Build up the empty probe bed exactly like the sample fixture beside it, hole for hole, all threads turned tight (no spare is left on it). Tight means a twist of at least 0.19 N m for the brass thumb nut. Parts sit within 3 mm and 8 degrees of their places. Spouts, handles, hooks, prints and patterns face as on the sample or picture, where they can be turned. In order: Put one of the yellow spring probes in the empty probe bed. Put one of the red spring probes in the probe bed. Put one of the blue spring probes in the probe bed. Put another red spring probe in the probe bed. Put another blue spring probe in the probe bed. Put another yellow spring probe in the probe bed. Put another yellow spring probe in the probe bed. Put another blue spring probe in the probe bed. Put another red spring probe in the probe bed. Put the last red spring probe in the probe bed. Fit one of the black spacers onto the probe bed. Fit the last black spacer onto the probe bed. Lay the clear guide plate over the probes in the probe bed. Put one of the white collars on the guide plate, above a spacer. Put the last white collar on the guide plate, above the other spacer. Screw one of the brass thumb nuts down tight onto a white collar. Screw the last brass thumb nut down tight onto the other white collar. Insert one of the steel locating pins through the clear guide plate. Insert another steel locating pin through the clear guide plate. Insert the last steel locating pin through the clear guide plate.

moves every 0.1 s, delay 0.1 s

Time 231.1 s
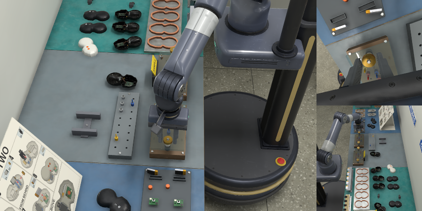C547 R505755453500600500401500512036e543653516

R501498500
R501491500
R500484502500499500500
R495479509500494500500
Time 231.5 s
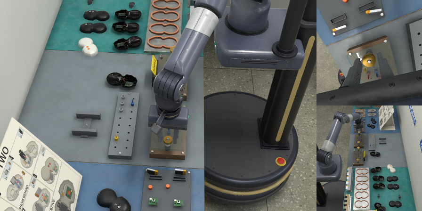C547 R505753453500600500401500512034e544652516

R489479516500487500486
R484487525500480500500
R480496531500475501500
R477499534500472501500
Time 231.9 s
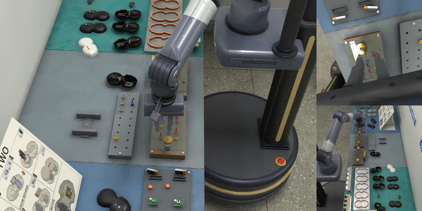C547 R501746460501600500400501494020e543646521

R477499534500471500500
R476499535500471500500
R477500534500471500500
R477499534500471501500
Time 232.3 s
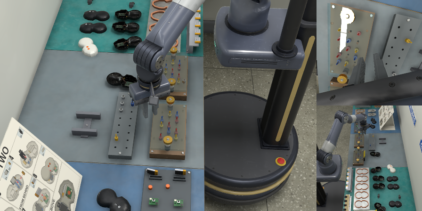C547 R491746474500600500412500453020e538642529

R477499534500472501500
R477499535501471500500
R477499535501471500500
R478500534500472500500
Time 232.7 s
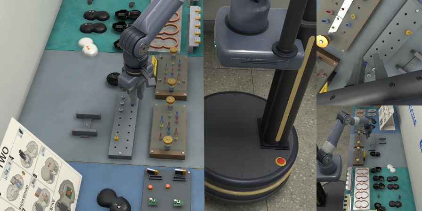C547 R480746489500600500440500420020e533639536

R479500533500473501500
R481504528500476501500
R484509525501479500500
R489516519501485500500
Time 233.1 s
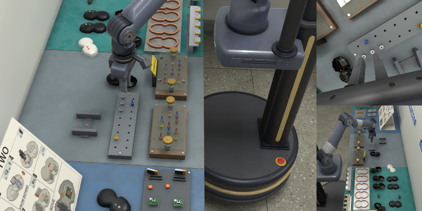C547 R471747502500600499475499403020e528639543

R493519511500491501500
R496519507500495500500
R499516504500497500500
R500511501
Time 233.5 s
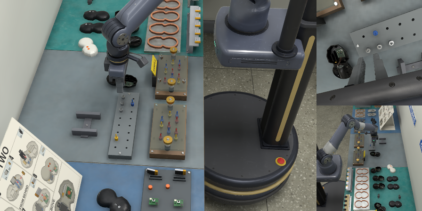C547 R468754508500600500491500400020e523643544

R501506501
R501502501
hold
hold
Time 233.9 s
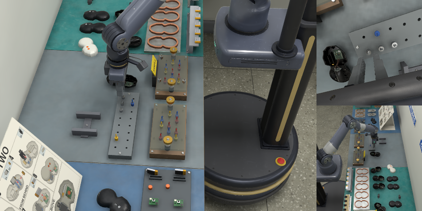C547 R467758508500600500493500400020e522644543

hold
hold
hold
R501498500
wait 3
R504503500
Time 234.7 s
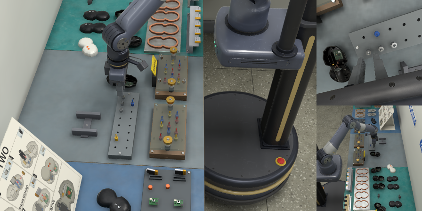C547 R467758508500600500493500400020e522644543

R506507500
R505510500
R503511501
R502510501
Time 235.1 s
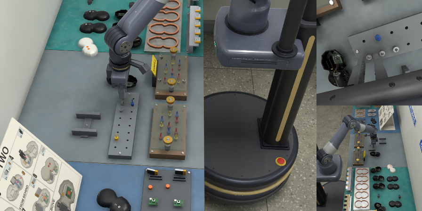C547 R469761508500600500493500400020e522645542

R501508501
R501504501
hold
hold
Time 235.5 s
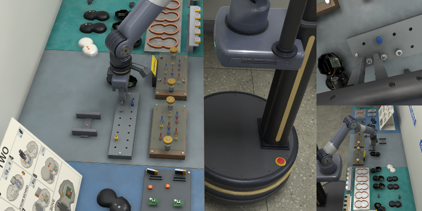C547 R469765508500600500493500400020e521647541

R500499501500500500480
hold
hold
hold
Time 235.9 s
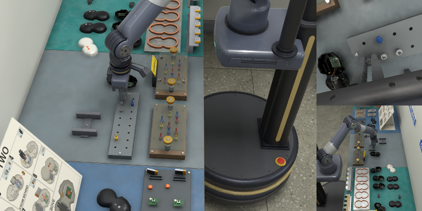C547 R469765508500600500493500400012e521647541

R501498500
R501495500
R501491501
R501487501
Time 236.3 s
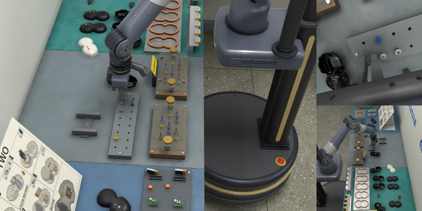C547 R469763508500600500493500400010e521647542

R502483500
R507476497
R514471493
R526478484
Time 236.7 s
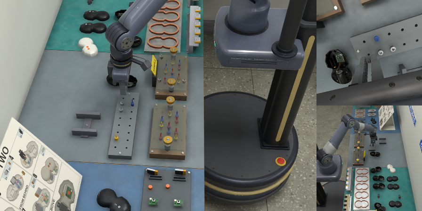C547 R471755507500600500492500400010e524643543

R537489477
R541496475
R537498478
R531499481
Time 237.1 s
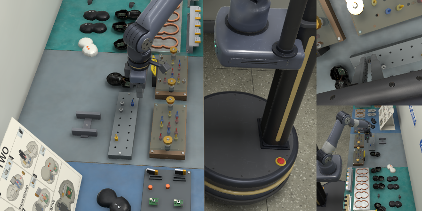C547 R486751497500600501493500400010e533636540

R526500484
R520504488
R513507492
R507508496
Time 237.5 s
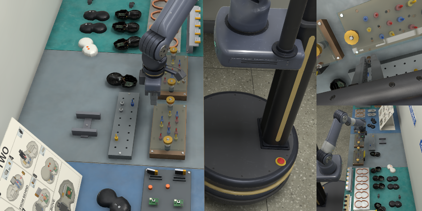C547 R496752490500600500492500400010e539635536

R503506500
hold
hold
hold
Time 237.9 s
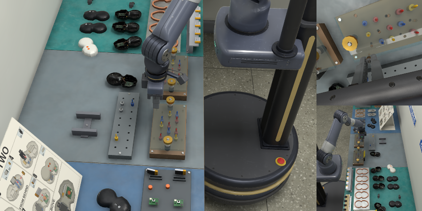C547 R497754489500600500493500400010e539636534

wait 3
R501501501
R501503501
R501505500
R501506500
R501506501
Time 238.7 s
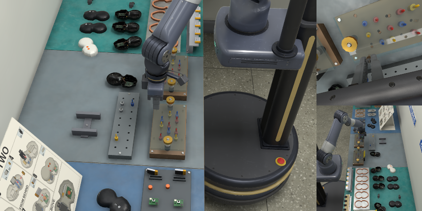C547 R497756489500600500493500400010e538637534

R501506501
R501506501
R500505501
R500505501
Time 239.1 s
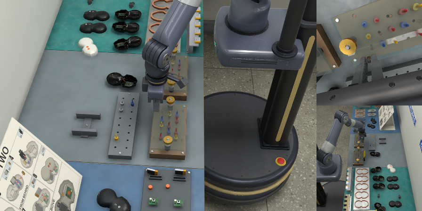C547 R497758489500600500493500400010e538638533

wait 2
R500503501
R500501501500500500510
R500500501500500500509
hold
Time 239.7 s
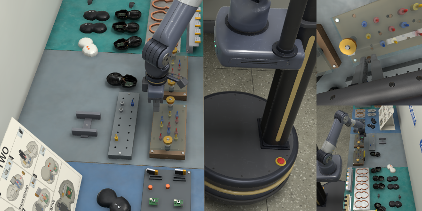C547 R497758489500600500493500400015e538638533

hold
R501498501
R501490501
R499481502
R488479506
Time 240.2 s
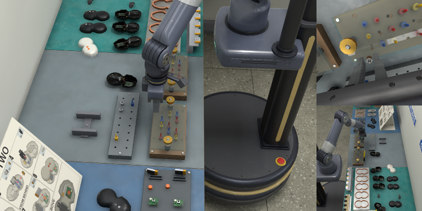C547 R497757489500600500493500400019e538638533

R475482510
R463490514
R458497516
R460501516
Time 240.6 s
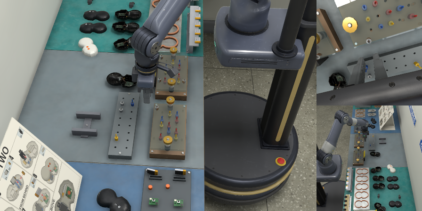C547 R487749493500600500492500400019e535636538

R464502515
R474507512
R481513508
R488516505
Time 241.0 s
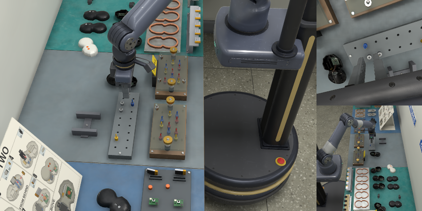C547 R473751499500600500493500400019e527642540

R494515503
R499510502
R501506501
hold
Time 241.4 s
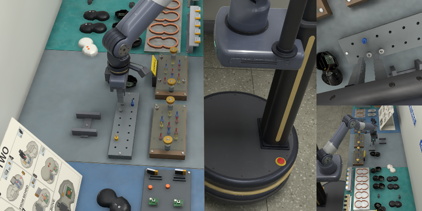C547 R468758501500600500493500400019e523647539

hold
hold
R501503501
R500507501
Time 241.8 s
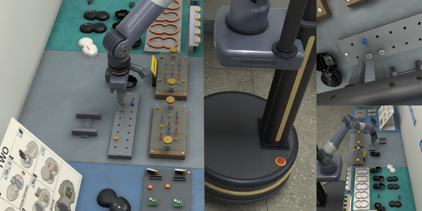C547 R468758500500600500493500400019e523647539

R500509501
R501510501
R501509501
R501507501
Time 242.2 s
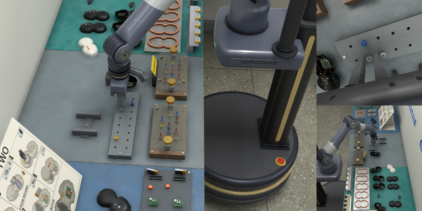C547 R468763501500600500493500400019e522649538

hold
hold
R501499500499500500481
hold
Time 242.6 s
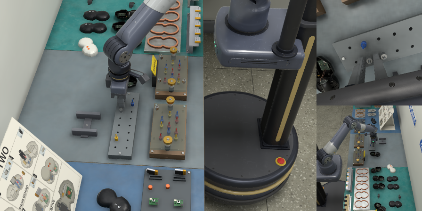C547 R468764501500600500493500400019e521650538

hold
hold
hold
R501495501
R501491501
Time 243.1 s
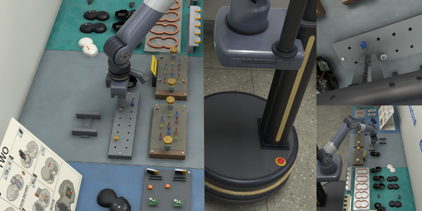C547 R468764500500600500493500400010e521650538

R500487501
R501483500
R506478493
R513476484
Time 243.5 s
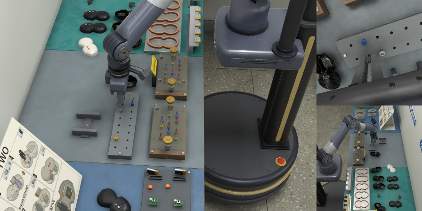C547 R468761500500600499493500400010e523647539

R521484471
R528493459
R531499455
R531499457
